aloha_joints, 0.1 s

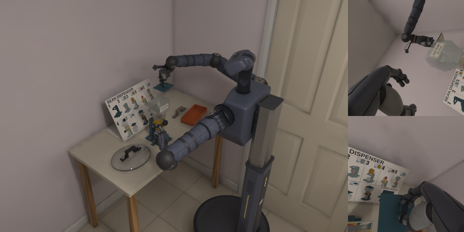R joints 101 11 -85 77 61 -101 89, 626 -28 370, 0 0 -100, 88 -47 0, 18, tips 15 30 124, 24 62 125, 6 62 125, -10 43 56, -22 42 51. L joints 52 79 -112 119 -103 -83 117, 440 293 250, 100 -3 -1, 1 50 -86, 49, tips 15 -15 124, 24 -79 125, 6 -79 125, -10 -40 66, -22 -39 59. Torso joints 729. Base. Camera -615 1427 1441, 51 -64 -57, -78 -62 0
[0.900, 1.373, -1.946, 2.076, -1.800, -1.441, 2.039, 0.51, 0.015, -0.015, 0.124, 0.024, -0.079, 0.125, 0.006, -0.079, 0.125, -0.010, -0.040, 0.066, -0.022, -0.039, 0.059, 1.756, 0.189, -1.480, 1.348, 1.067, -1.761, 1.557, 0.18, 0.015, 0.030, 0.124, 0.024, 0.062, 0.125, 0.006, 0.062, 0.125, -0.010, 0.043, 0.056, -0.022, 0.042, 0.051, 0.729, 0.000, 0.000, 0.000]

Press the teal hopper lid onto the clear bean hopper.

[0.899, 1.373, -1.947, 2.075, -1.801, -1.442, 2.039, 0.51, 0.015, -0.015, 0.124, 0.024, -0.079, 0.125, 0.006, -0.079, 0.125, -0.010, -0.040, 0.066, -0.022, -0.039, 0.059, 1.809, 0.060, -1.518, 1.298, 1.138, -1.801, 1.658, 0.03, 0.017, 0.051, 0.117, 0.022, 0.052, 0.122, 0.006, 0.053, 0.121, -0.010, 0.044, 0.055, -0.021, 0.042, 0.051, 0.730, 0.000, 0.000, 0.000]
